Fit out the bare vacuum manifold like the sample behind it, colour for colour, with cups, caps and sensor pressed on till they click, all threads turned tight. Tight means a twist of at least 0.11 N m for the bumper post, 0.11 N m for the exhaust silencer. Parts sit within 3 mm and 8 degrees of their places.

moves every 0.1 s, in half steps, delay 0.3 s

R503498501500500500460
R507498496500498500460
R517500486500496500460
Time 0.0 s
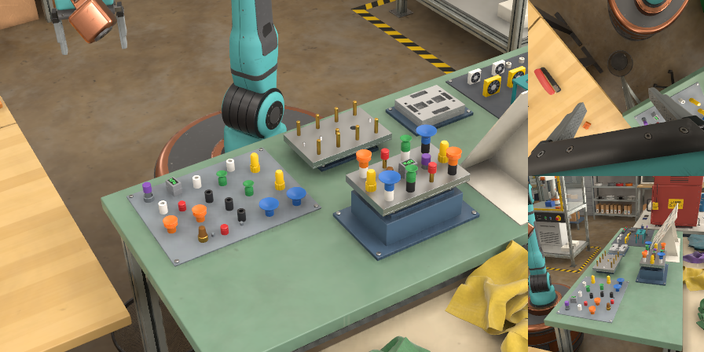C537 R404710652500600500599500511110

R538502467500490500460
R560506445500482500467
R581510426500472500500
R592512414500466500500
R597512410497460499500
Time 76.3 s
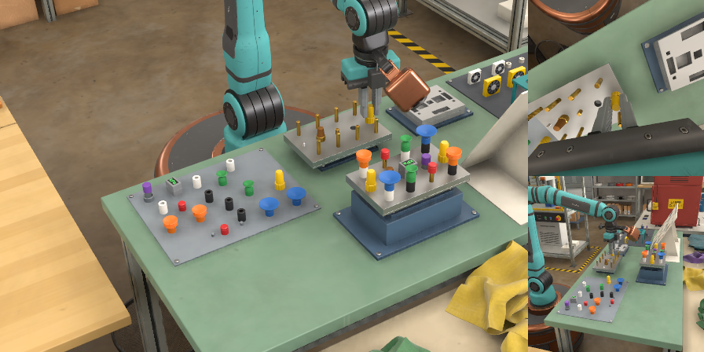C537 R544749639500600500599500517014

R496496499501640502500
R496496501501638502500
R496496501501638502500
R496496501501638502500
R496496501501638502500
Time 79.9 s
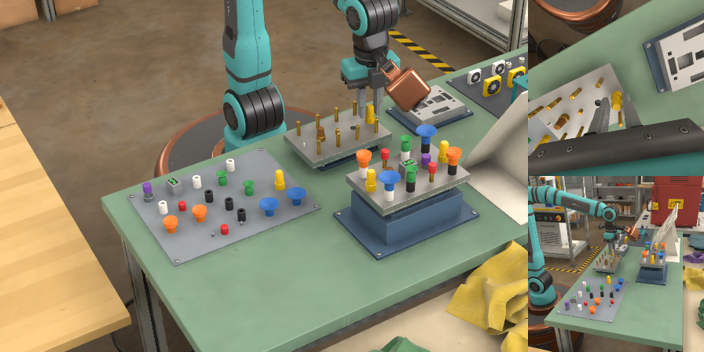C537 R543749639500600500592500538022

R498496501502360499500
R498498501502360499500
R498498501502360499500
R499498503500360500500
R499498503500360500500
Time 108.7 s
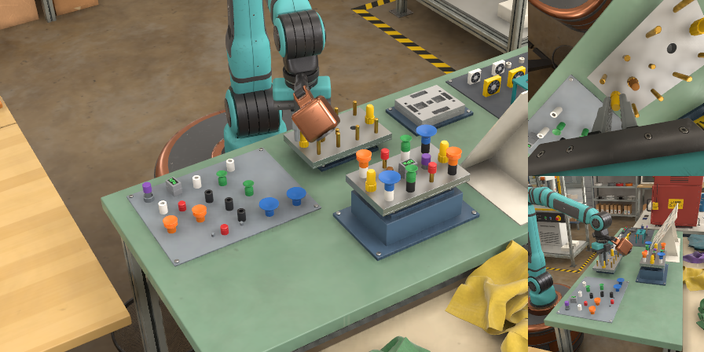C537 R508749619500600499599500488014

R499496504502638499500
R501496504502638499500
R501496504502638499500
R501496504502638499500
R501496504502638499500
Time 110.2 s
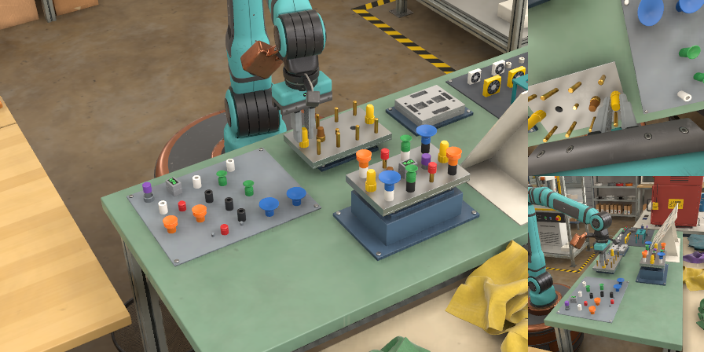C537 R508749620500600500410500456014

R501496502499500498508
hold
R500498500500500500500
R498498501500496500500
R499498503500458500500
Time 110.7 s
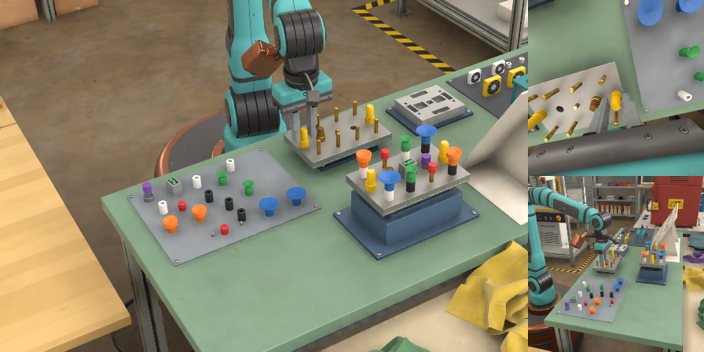C537 R508749620500600500410500457022

R499498503500414500500
R501498502500378500500
R500498500500364500500
R501498502500360500500
R499498503498360501500
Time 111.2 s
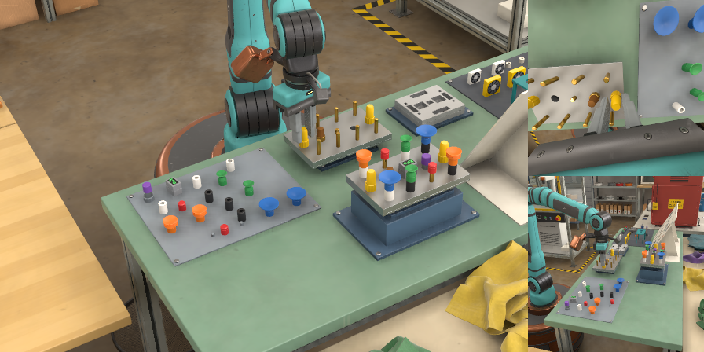C537 R508749620500600500427500432022

R499498503498360501500
R499498503498360501500
R501498502500360500500
R501498502499360498500
R499498503499360498500
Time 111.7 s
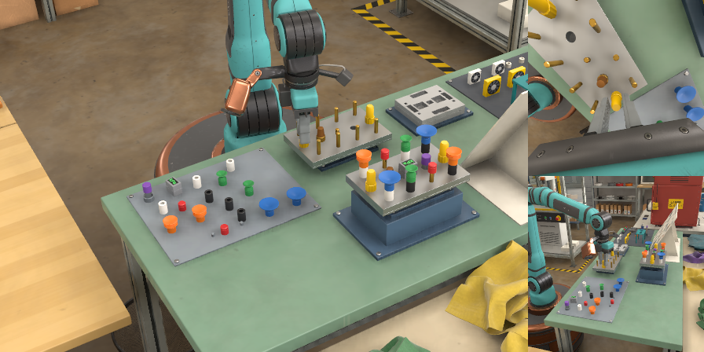C537 R508749620500600500521500402022

R499496503499360498500
R499496503499360498500
R500498500499360498500
R498498501499360498500
R499498503499360498500
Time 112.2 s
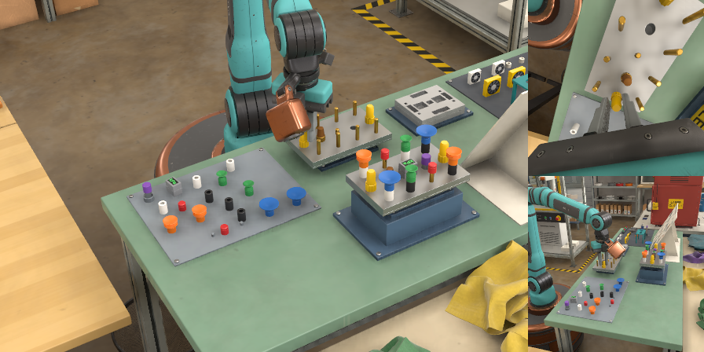C537 R508749620500600501595501469022

R499498503499360498500
R501498502499360498500
R500498500500360500500
R501498502500360500500
R499498503500360500500
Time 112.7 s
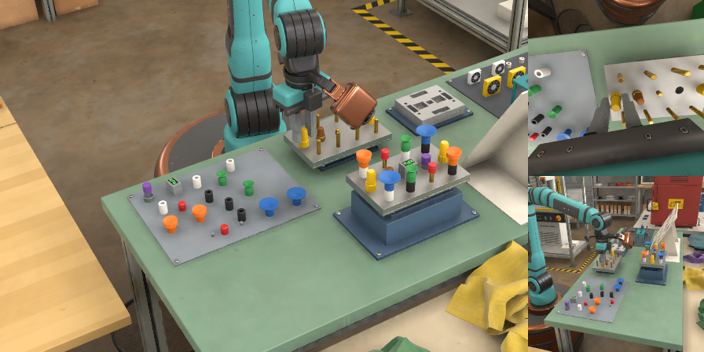C537 R508749620500600500575500567022

R499498503502360499500
R498496501502360499500
R500498500502360499500
R501498502500360500500
R499498503500360500500
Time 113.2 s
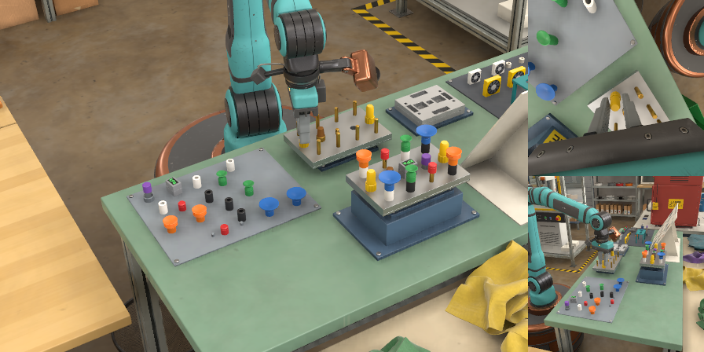C537 R508749620500600500480500598022

R499498503500360500500
R499498503500366500500
R501498502500402500500
hold
R500496500501482502500
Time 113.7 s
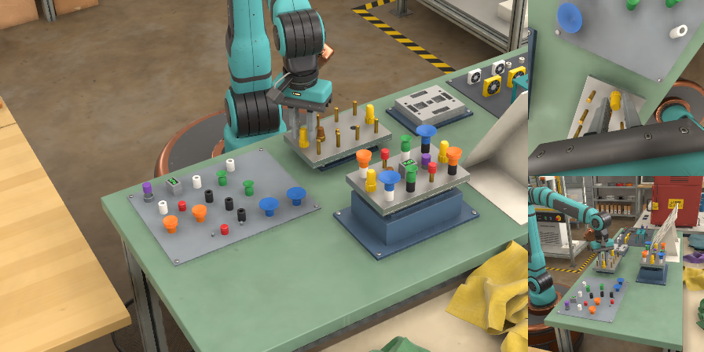C537 R508749620500600500405500532022

R498498501501496502485
hold
hold
hold
hold
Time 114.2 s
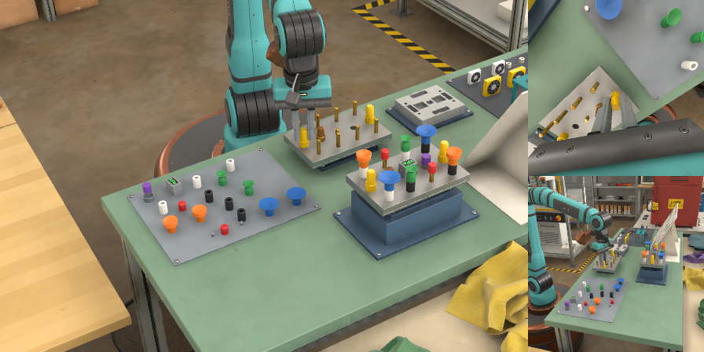C537 R508749620500600500400500499015

hold
R499498503500546500500
R499498503500592500500
R499498503500626500500
R499498503500634500500
R499498503500636500500
R499498503500638500500
R499498503500638500500
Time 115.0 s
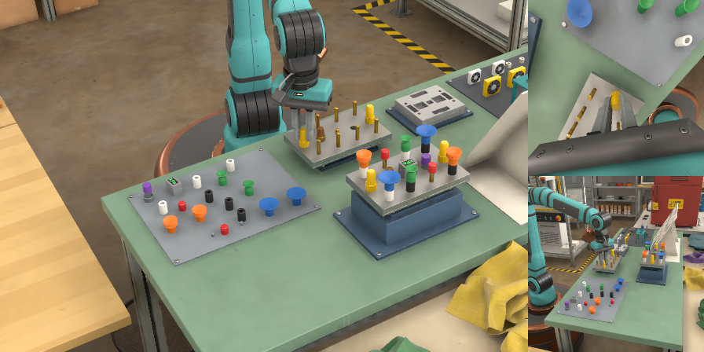C537 R508749620500600500408500539015

R499498503500638500500
R499498503500638500500
R499498503500638500500
R499498503500638500500
R499498503500638500500
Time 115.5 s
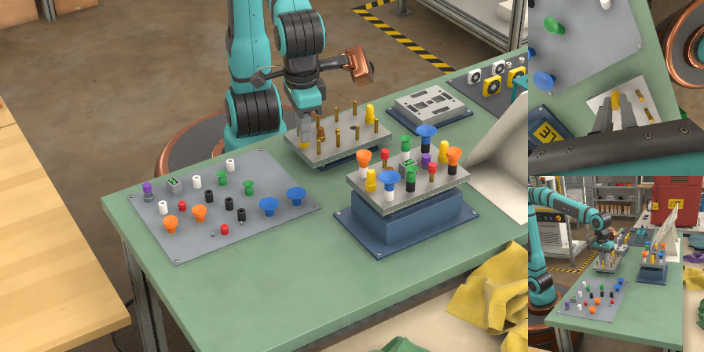C537 R509749620500600500485500599015

R499498503500638500500
R499498503500638500500
R499498503500638500500
R499498504500638500500
R499498504500638500500
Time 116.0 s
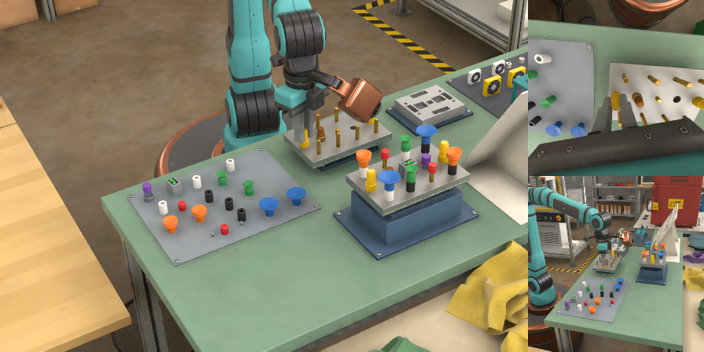C537 R508749620500600500577500564015

R499498504500636500500
R499498504502636499500
R499498504502636499500
R499498504500638500500
R499498504500638500500
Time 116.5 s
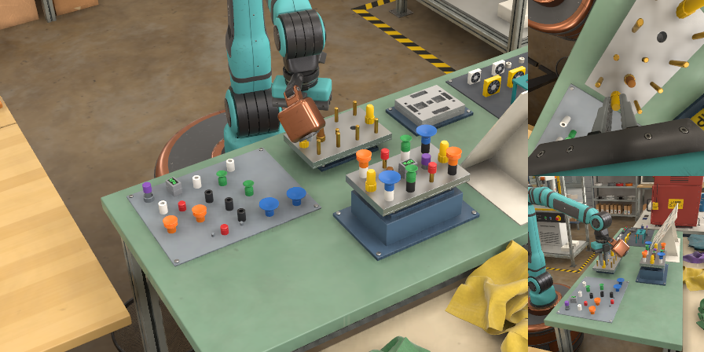C537 R508749620500600499595500468015

R499498504502638499500
R499498504502636499500
R501496504502636499500
R501496504502636499500
R501496502500638500500
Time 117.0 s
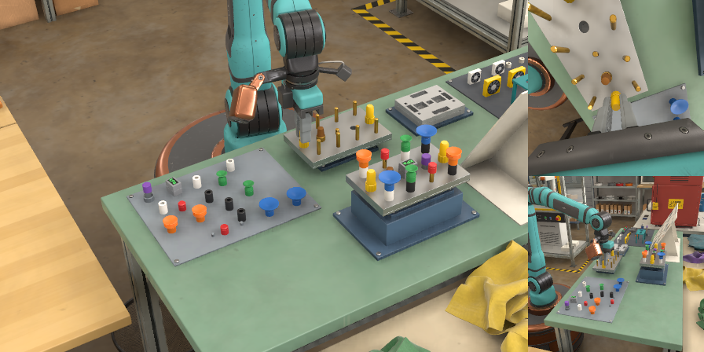C537 R508749620500600499522499402015

R501496502500638500500
R501496502500616500500
R501496502500574500500
hold
hold
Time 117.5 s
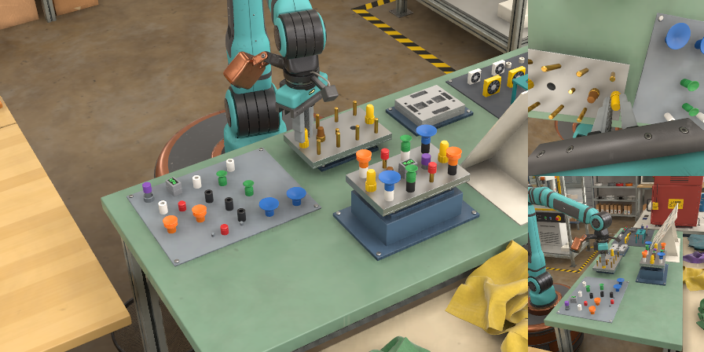C537 R508749620500600500428499430015

hold
hold
R499496503500500500510
R499496503500500500508
hold
